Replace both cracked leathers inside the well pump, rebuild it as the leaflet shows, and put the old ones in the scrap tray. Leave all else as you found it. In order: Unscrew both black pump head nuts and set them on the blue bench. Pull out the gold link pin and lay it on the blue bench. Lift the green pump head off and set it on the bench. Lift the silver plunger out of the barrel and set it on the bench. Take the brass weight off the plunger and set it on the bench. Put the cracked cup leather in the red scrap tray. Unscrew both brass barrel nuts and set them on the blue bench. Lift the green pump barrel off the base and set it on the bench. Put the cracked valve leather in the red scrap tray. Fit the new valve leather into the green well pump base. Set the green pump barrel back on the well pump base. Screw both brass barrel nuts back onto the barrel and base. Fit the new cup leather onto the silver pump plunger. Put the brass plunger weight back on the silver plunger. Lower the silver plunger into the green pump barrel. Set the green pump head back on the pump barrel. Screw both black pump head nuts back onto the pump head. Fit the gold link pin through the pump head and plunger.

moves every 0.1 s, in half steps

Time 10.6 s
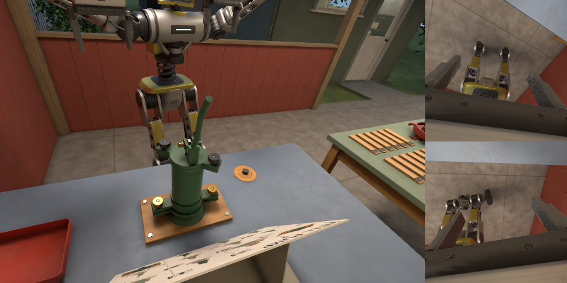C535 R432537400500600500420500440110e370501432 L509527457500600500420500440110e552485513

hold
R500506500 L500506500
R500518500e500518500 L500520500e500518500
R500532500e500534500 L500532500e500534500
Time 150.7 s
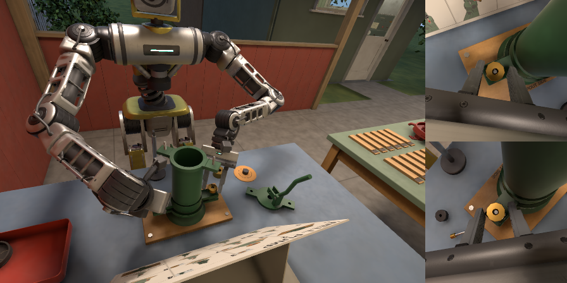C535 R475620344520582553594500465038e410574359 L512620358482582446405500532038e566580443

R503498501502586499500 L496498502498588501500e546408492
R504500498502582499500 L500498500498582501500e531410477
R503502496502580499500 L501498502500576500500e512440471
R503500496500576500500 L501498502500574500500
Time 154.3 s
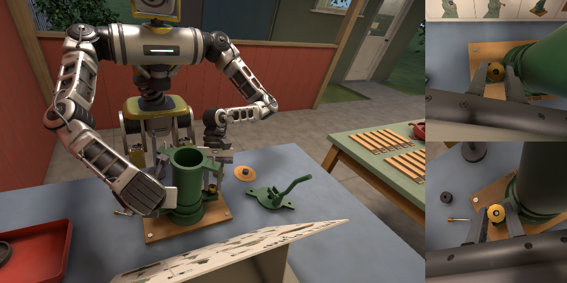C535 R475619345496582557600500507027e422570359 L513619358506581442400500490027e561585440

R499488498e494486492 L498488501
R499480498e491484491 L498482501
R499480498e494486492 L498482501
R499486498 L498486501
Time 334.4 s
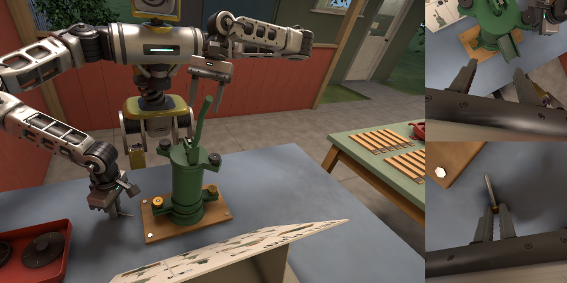C535 R443639344500600500486500401011e378555358 L500564380487591460405500531060e571525433

hold
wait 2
R500488500
R500470500500498500500
R506442499497494499500
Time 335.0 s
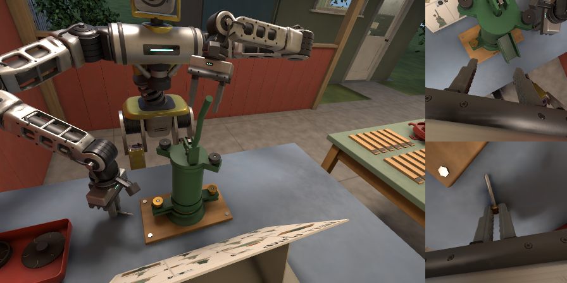C535 R443636344500600500487500401011e377554358 L500564380487591460405500531060e571525433

R514418497493488499500
R523396497487482497500
R529384496485478497500e495448496
R531378495484476495500e502444495
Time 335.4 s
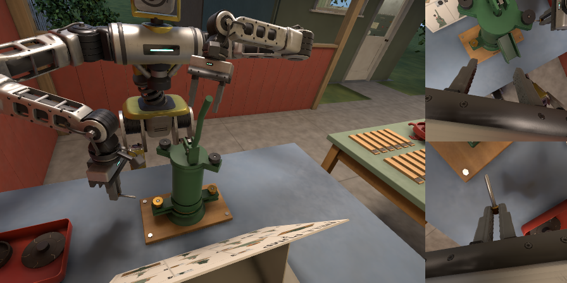C535 R447615344503600491499491400011e375546357 L500564380487591460405500531060e571525433

R534378496484474495500e507446496
R538380496482470496500
R545380495479468495500
R558390495479470495500
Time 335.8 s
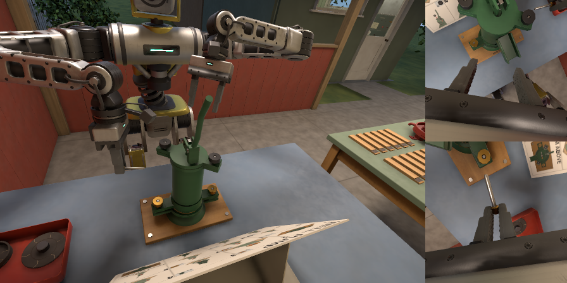C535 R455589343510597479519478404011e378535357 L500564380487591460405500531060e571525433

R572404497482474496500
R585436499486478494500
R584466502490482494500e563476488
R564488506
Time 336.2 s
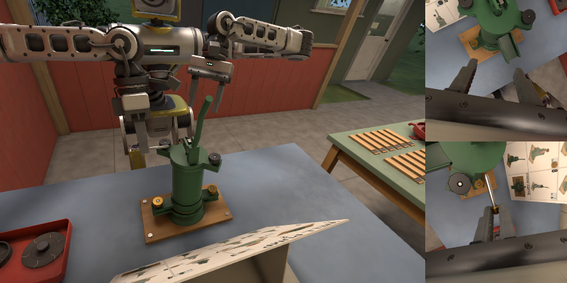C535 R472574343517594471534467412011e390528354 L500564380487591460405500531060e571525433

R539496507
R519502506499500498500
hold
hold
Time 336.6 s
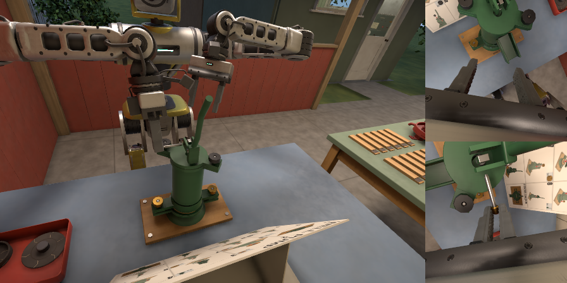C535 R477574344519594471535466413011e395527353 L500564380487591460405500531060e571525433

hold
R503500501
R507500501502500499500
R511500503501500497500
